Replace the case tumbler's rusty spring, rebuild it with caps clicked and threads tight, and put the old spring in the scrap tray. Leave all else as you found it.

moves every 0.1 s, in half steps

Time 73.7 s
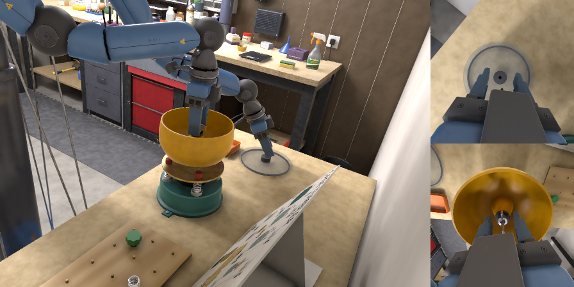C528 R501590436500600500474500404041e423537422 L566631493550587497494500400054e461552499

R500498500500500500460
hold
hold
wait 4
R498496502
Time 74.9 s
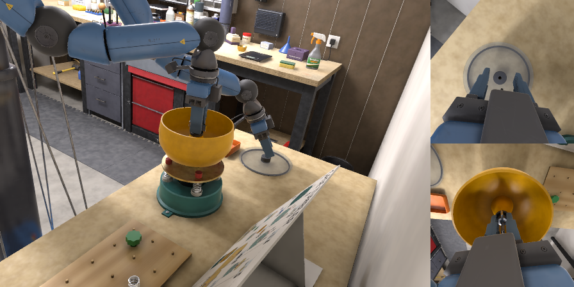C528 R501590436500600500479500402020e423537422 L566631493550587497494500400054e461552499

R498496500500406500500
R498496500500392500500
R498496500500390500500
R498496500500390500500
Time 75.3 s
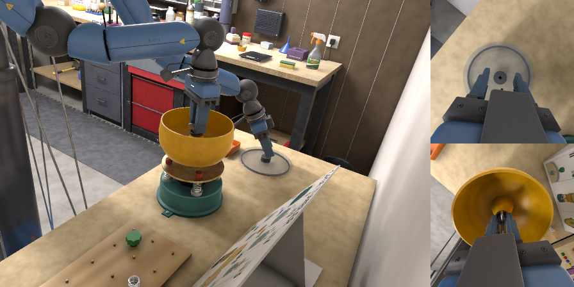C528 R501590436500600500557500418020e423537422 L566631493550587497494500400054e461552499

R498496500500390500500
R498496500500390500500
R498496500500390500500
R498496500500390500500
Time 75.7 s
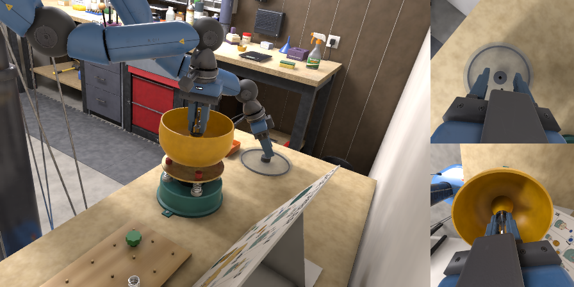C528 R501590436500600500599500488020e422537422 L566631493550587497494500400054e461552499

R498496500500390500500
R498496500500390500500
R500496500500390500500
R500496500500390500500
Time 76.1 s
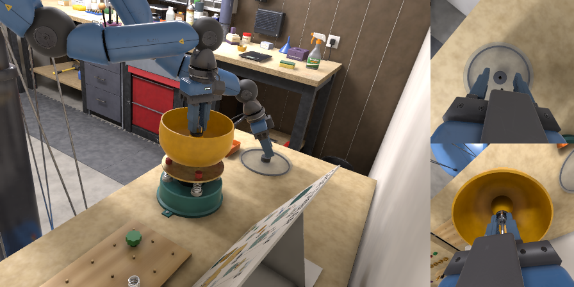C528 R501590436500600500581500558020e422538422 L566631493550587497494500400054e461552499

R500496500500390500500
R500496500500390500500
R500496500500398500538
R500496500500436500500
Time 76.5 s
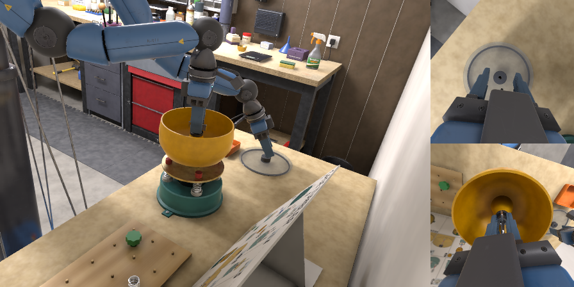C528 R501590436500600500508500600020e422538421 L566631493550587497494500400054e461552499

hold
hold
hold
hold
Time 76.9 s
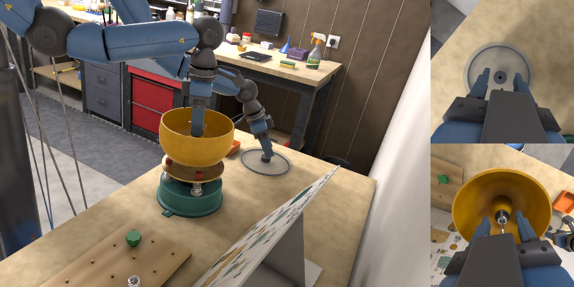C528 R501590436500600500504500600058e422537421 L566631493550587497494500400054e461552499

hold
hold
R498500500500508500500
R498500500500546500500
R500500500500586500500
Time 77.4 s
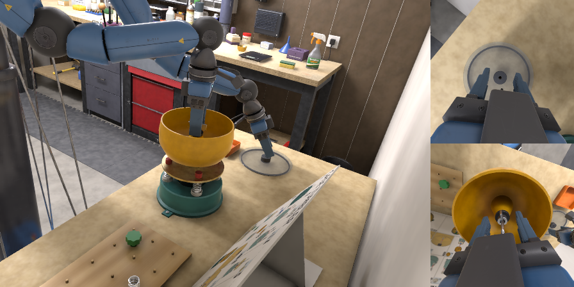C528 R501590436500600500519500598058e422538421 L566631493550587497494500400054e461552499

R500500500500606500500
R500498500500610500500
R500498500500610500500
R500500500500608500500
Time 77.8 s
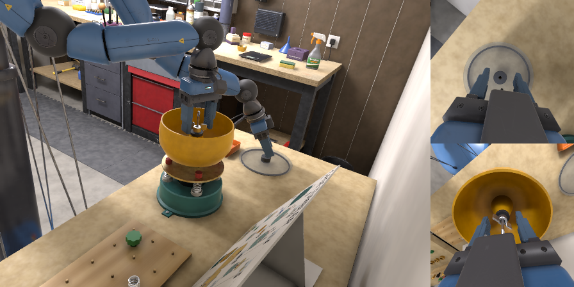C528 R501590436500600500585500553058e422537421 L566631493550587497494500400054e461552499

R498500500500608500500
R498498500500608500500
R500498500500610500500
R500500500500610500500
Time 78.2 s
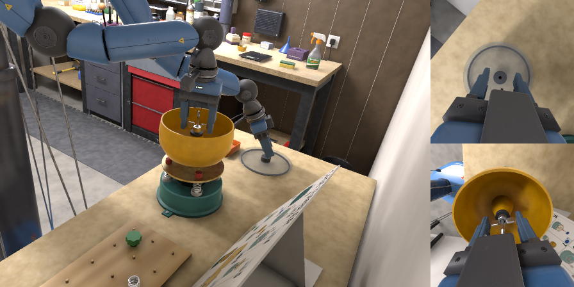C528 R501590436500600500596500472058e422537422 L566631493550587497494500400054e461552499

R500500502500610500500
R500500502502608500500
R500498500502608500500
R498498498500610500500
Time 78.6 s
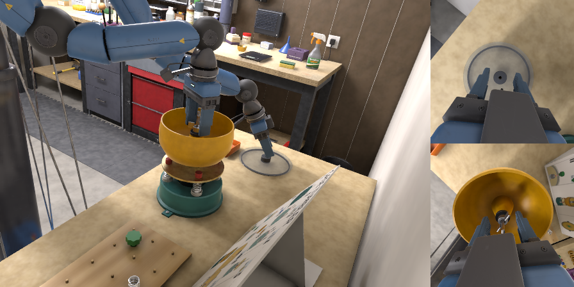C528 R501590436500600500544500410058e423537421 L566631493550587497494500400054e461552499

R498500500500610500500
R500500500500602500460
R500500500500562500460
R500498500500520500460
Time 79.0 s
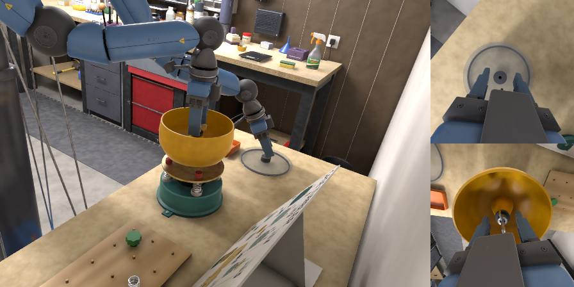C528 R501590436500600500477500403052e423537421 L566631493550587497494500400054e461552499

R498500500500504500460
R500500500500500500462
hold
hold
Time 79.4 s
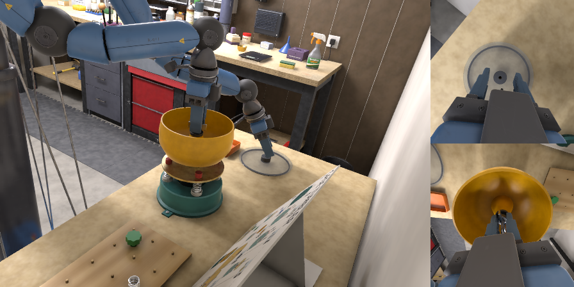C528 R501590436500600500476500403020e423537422 L566631493550587497494500400054e461552499

hold
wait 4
R500500500500454500500
R500500500500406500500
R500500500500392500500
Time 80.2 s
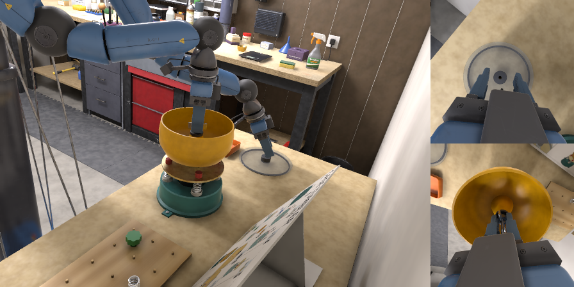C528 R501590436500600500510500401020e423537421 L566631493550587497494500400054e461552499

R500500500500392500500
R500500500500390500500
R500500500500390500500
R500500500500392500500
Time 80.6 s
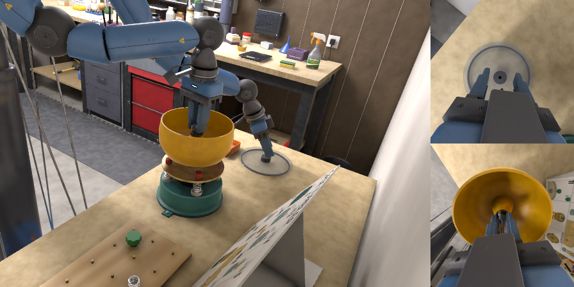C528 R501590436500600500581500441020e423537421 L566631493550587497494500400054e461552499

R500500500500390500500
R500500500500390500500
R500500500500392500500
R500500500500390500500
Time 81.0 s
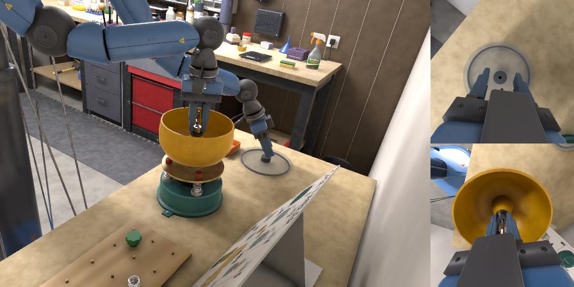C528 R501590436500600500598500520020e423537421 L566631493550587497494500400054e461552499

R500500500500390500500
R500500500500390500500
R500500500500390500500
R500500500500390500500
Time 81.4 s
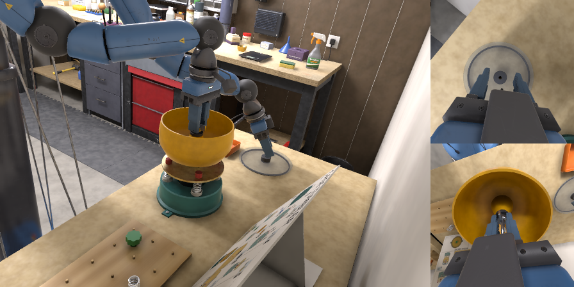C528 R501590436500600500550500587020e423537421 L566631493550587497494500400054e461552499

R500500500500398500538
R500500500500438500500
R500500500500480500500
hold
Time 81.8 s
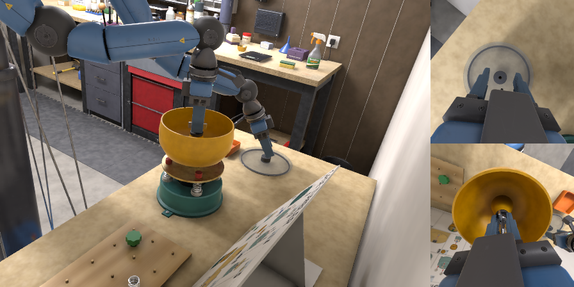C528 R501590436500600500504500600024e423537421 L566631493550587497494500400054e461552499

R500500500500500500500
hold
hold
hold
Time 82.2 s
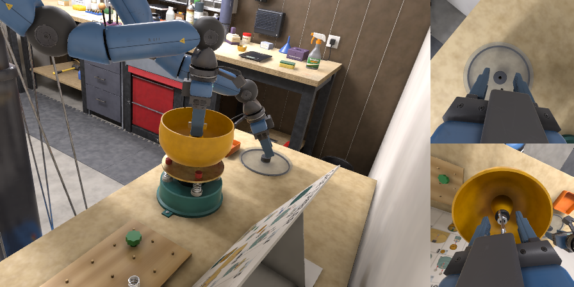C528 R501590436500600500504500600058e423537421 L566631493550587497494500400054e461552499

R498500500500508500500
R498500500500546500500
R500500500500588500500
R500500500500606500500
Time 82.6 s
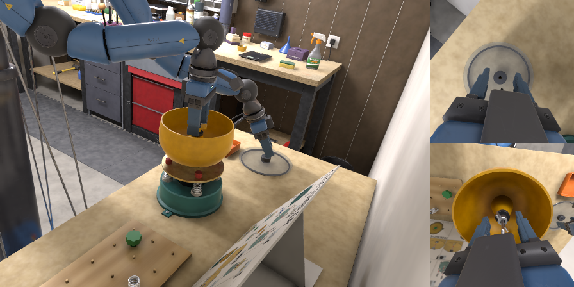C528 R501590436500600500528500596058e423537421 L566631493550587497494500400054e461552499

R500500500500608500500
R500498500500608500500
R500498500500610500500
R498500502500610500500
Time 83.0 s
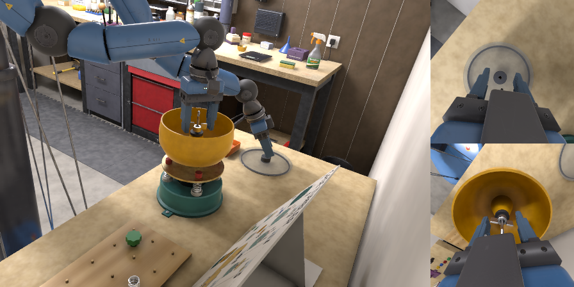C528 R501590436500600500594500534058e423537421 L566631493550587497494500400054e461552499

R498500502500608500500
R500500500500608500500
R500498500500610500500
R500498500500610500500
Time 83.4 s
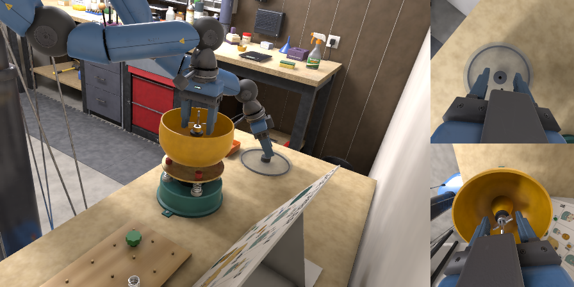C528 R501590436500600500593500463058e423537422 L566631493550587497494500400054e461552499

R500500500500608500500
R500500500500608500500
R498500500500608500500
R498500500500610500500
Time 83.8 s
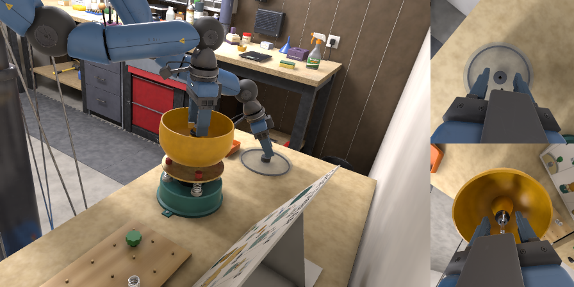C528 R501590436500600500525500403058e423537422 L566631493550587497494500400054e461552499

R500498500500610500500
R500498500500608500500
R500500500500608500500
R498500500500610500500
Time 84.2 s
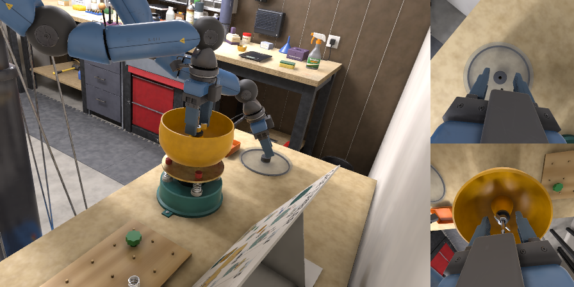C528 R501590436500600500454500411058e423537422 L566631493550587497494500400054e461552499

R500498500500610500500
R500500500500608500500
R500500500500608498500
R498500500500608498500
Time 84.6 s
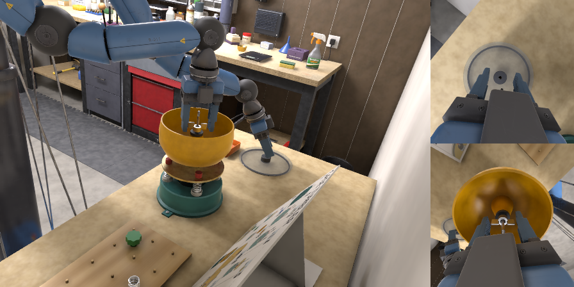C528 R501590436500600500401500485058e423537422 L566631493550587497494500400054e461552499

R498498500500610500500
R500498500500610500500
R500500500500608500500
R500500500500608500500
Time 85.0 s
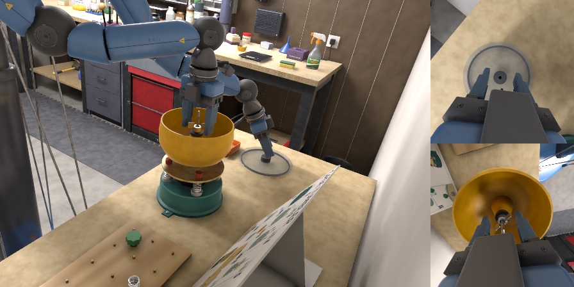C528 R501590436500600500423500564058e423537422 L566631493550587497494500400054e461552499

R500500500500602500460
R500500500500562500460
R498498500500522500460
hold
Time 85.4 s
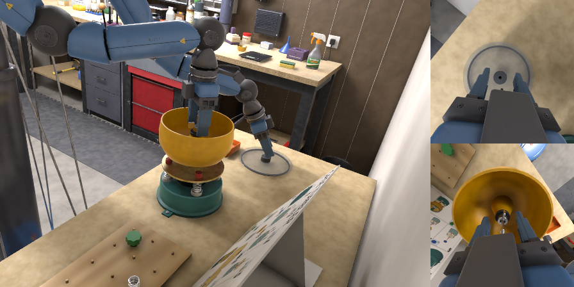C528 R501590436500600500462500592058e423537421 L566631493550587497494500400054e461552499

R500500502500500500460
R500500502500498500462
hold
hold
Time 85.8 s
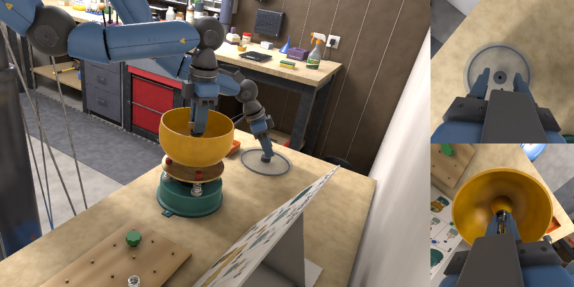C528 R501590436500600500462500592018e423537422 L566631493550587497494500400054e461552499

hold
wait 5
R498498500500454500500
R498498500500408500500
R498498500500392500500
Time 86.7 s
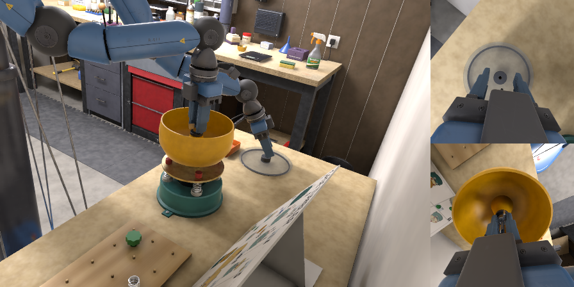C528 R501590436500600500426500567018e423537422 L566631493550587497494500400054e461552499

R498498500500390500500
R498498500500390500500
R498498500500392500500
R498498500500392500500
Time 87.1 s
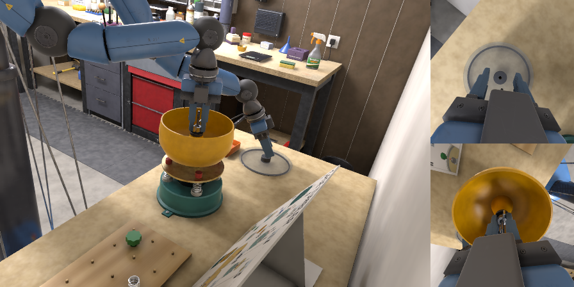C528 R501590436500600500401500489018e423537422 L566631493550587497494500400054e461552499

R498498500500392500500
R500498500500390500500
R500498500500390500500
R500498500500390500500
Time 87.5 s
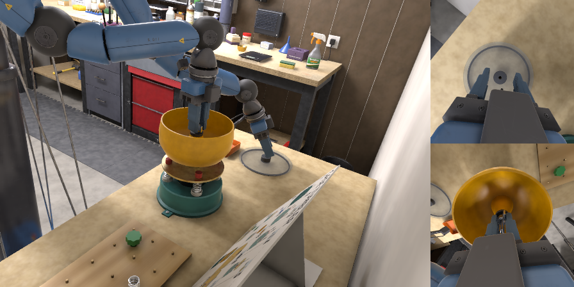C528 R501590436500600500433500426018e423537422 L566631493550587497494500400054e461552499

R500498500500390500500
R500498500500390500500
R500498500500392500500
R500498500500392500500
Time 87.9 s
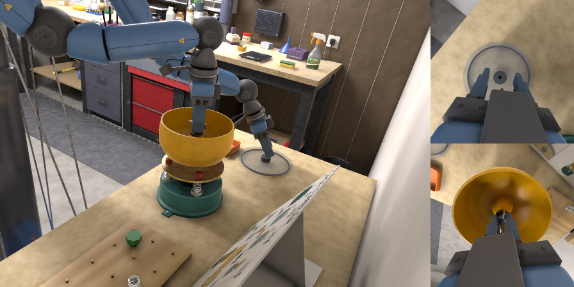C528 R501590436500600500521500402018e422537421 L566631493550587497494500400054e461552499

R500498500500390500500
R500498502500390500500
R500498502500392500500
R500498502500390500500
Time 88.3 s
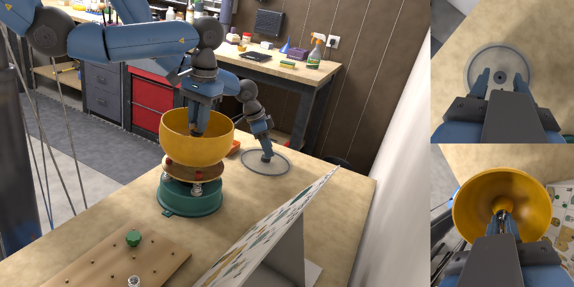C528 R501590436500600500586500450018e423537421 L566631493550587497494500400054e461552499

R500498502500390500500
R500498502500390500500
R500498502500390500500
R498498502500392500500
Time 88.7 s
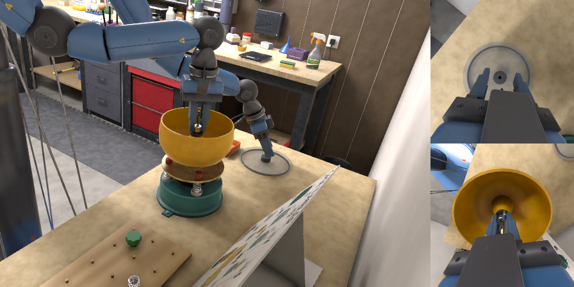C528 R501590436500600500598500521018e423537422 L566631493550587497494500400054e461552499

R498498502500392500500
R498498502500390500500
R498498502500390500500
R498498502500390500500
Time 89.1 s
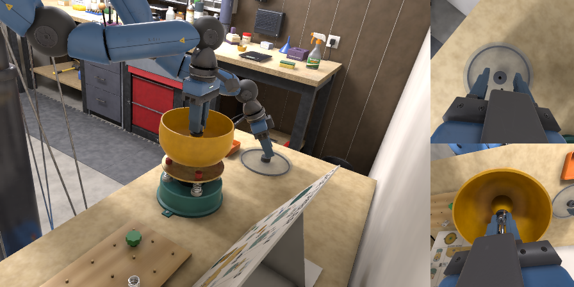C528 R501590436500600500550500586018e423537422 L566631493550587497494500400054e461552499

R498498502500398500539
R498498502500438500500
R498498502500478500500
hold
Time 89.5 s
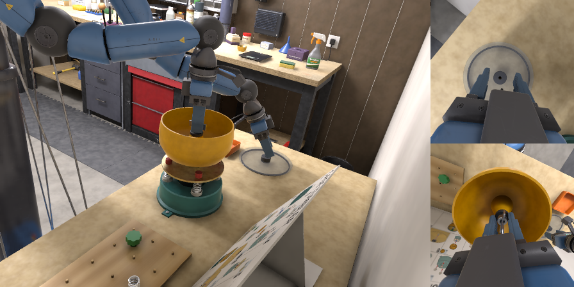C528 R501589436500600500503500600027e423537422 L566631493550587497494500400054e461552499

hold
hold
R500500498
hold
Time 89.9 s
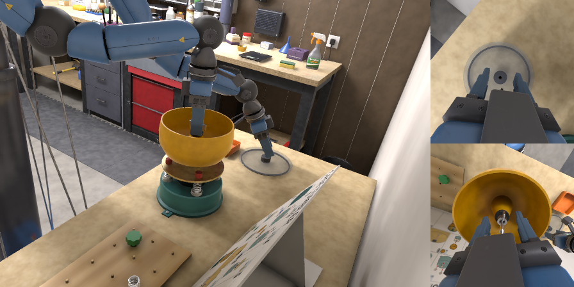C528 R501589436500600500503500600057e423537422 L566631493550587497494500400054e461552499

R500500500500508500500
R500500500500548500500
R500498500500588500500
R498498500500606500500
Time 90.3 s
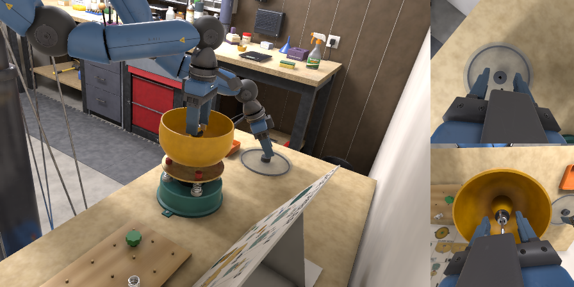C528 R501589436500600500538500593057e423537422 L566631493550587497494500400054e461552499

R498500500500608500500
R500500500500610500500
R500500500500610500500
R500498500500610500500
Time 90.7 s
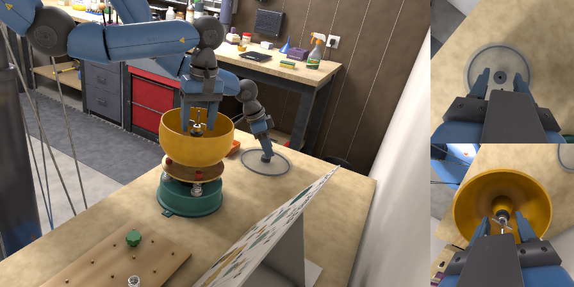C528 R501590436500600500597500524057e423537421 L566631493550587497494500400054e461552499

R500498500500610500500
R500500500500608500500
R498500500500608500500
R498500500500610500500
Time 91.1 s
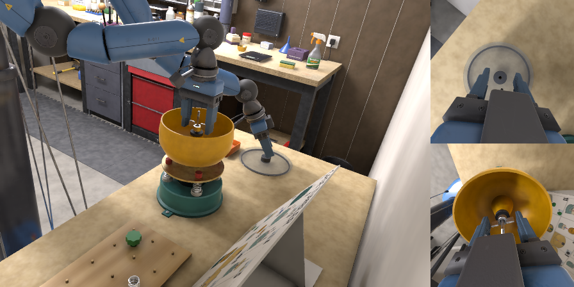C528 R501589436500600500583500444057e423537421 L566631493550587497494500400054e461552499

R500500500500610500500
R500500502500608500500
R500498502500608500500
R498498500500610500500
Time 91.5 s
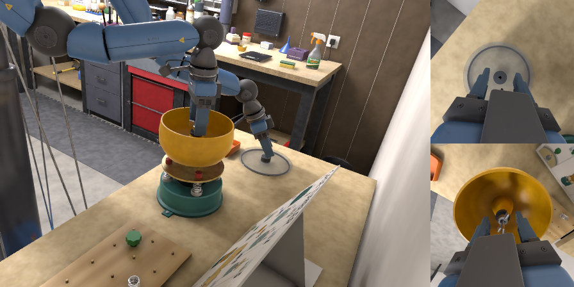C528 R501589436500600500514500401057e423537422 L566631493550587497494500400054e461552499

R498498500500610500500
R500500500500610500500
R500500500500602500460
R500500500500562500460
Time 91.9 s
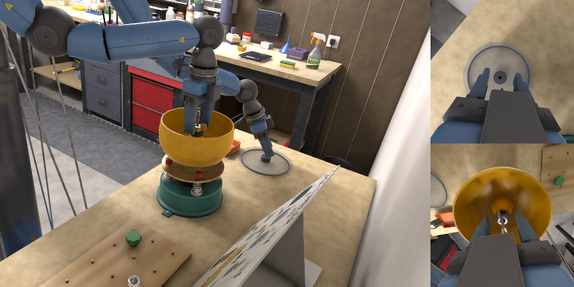C528 R501589436500600500446500416057e423537422 L566631493550587497494500400054e461552499

R500500500500522500460
hold
R498498500500500500460
R498498500500498500464
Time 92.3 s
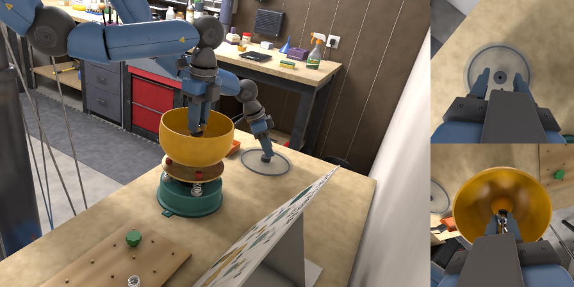C528 R501589436500600500438500422020e423537422 L566631493550587497494500400054e461552499

hold
hold
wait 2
R500500500500454500500
R500500500500408500500
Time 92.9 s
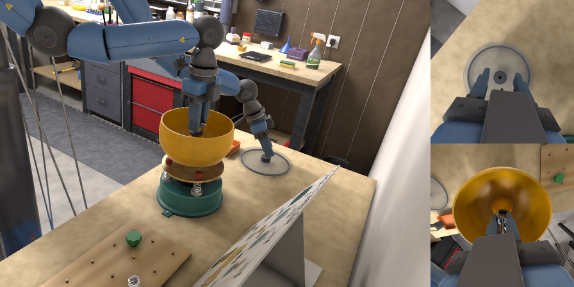C528 R501589436500600500450500413019e423537422 L566631493550587497494500400054e461552499

R500500502502392500500
R500500502500390500500
R500500502500390500500
R500500502500390500500
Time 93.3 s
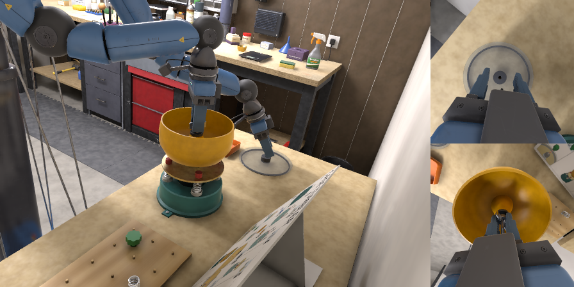C528 R501589436500600500530500405019e423537422 L566631493550587497494500400054e461552499

R500500502500390500500
R500500502500390500500
R500500502500390500500
R500500502500390500500
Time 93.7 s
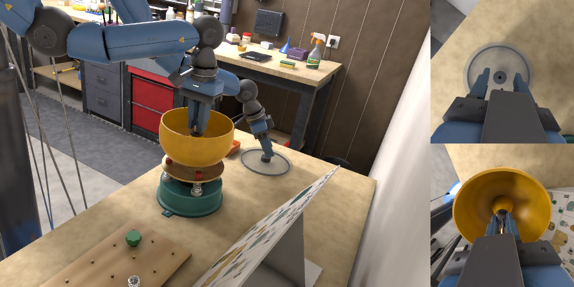C528 R501589436500600500591500459019e423537422 L566631493550587497494500400054e461552499

R498500502500390500500
R497500504500392500500
R497500504500390500500
R497500504500390500500
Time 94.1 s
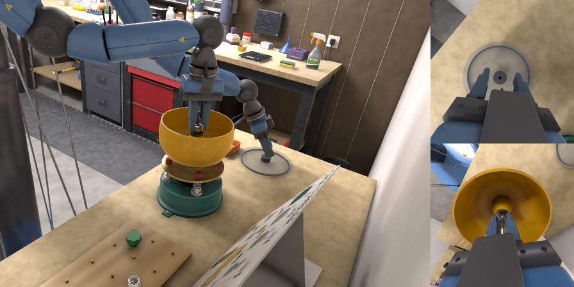C528 R501589436500600500595500530019e422537422 L566631493550587497494500400054e461552499

R497500504500390500500
R497500504500390500500
R498500502500390502500
R498500502500398502539
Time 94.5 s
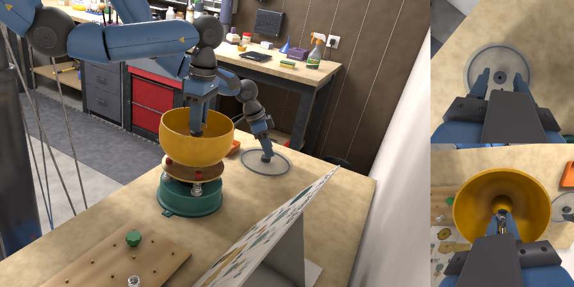C528 R501589436500600500531500595019e423537422 L566631493550587497494500400054e461552499

R498500502500438500500
R498500502500478500500
hold
hold
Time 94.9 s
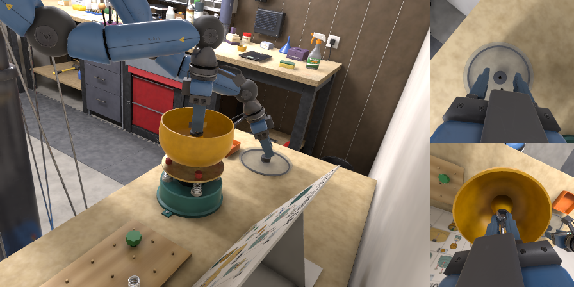C528 R501589436500600500503500600019e423537422 L566631493550587497494500400054e461552499

hold
hold
hold
hold
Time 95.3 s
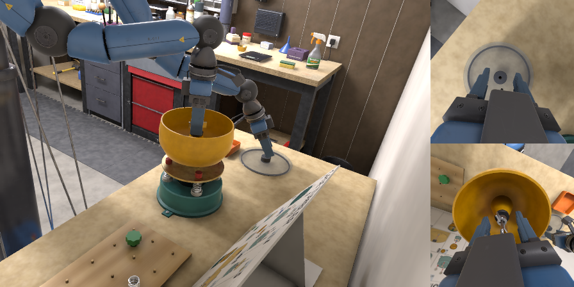C528 R501589436500600500503500600058e423537422 L566631493550587497494500400054e461552499

hold
R500498500500508500500
R498498500500546500500
R498500500500588500500
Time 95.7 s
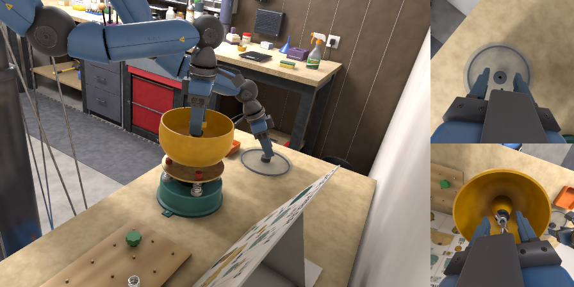C528 R501589436500600500519500598058e423537422 L566631493550587497494500400054e461552499

R498500500500606500500
R500500500500608500500
R500500500500608500500
R500498500500610500500
